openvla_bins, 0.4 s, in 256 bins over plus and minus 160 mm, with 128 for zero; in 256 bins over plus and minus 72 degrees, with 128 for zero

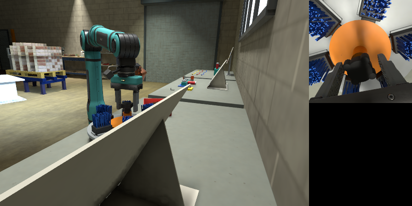R -104 16 720, -2 96 27, -92 -12 38, 62. Camera 331, 2 -96 -26

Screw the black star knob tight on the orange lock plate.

128 128 128 127 125 127 63
